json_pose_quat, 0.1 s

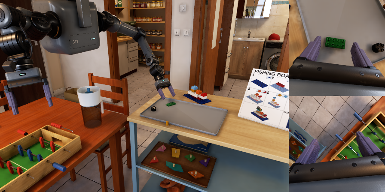R 343 -529 309, 28 -13 -95, -62 -78 -8, 94. L 477 315 61, 64 -34 -69, -48 -88 0, 76. Base. Camera 965 -886 591, -45 81 -38, 88 48 -2
{"right": {"position": [0.343, -0.529, 0.309], "rotation": [0.014, 0.930, -0.333, 0.154], "gripper": 0.094}, "left": {"position": [0.477, 0.315, 0.061], "rotation": [0.096, 0.890, -0.227, 0.383], "gripper": 0.076}, "base": [0.000, 0.000, 0.000]}

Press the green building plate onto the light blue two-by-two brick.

{"left": {"position": [0.479, 0.314, 0.059]}}
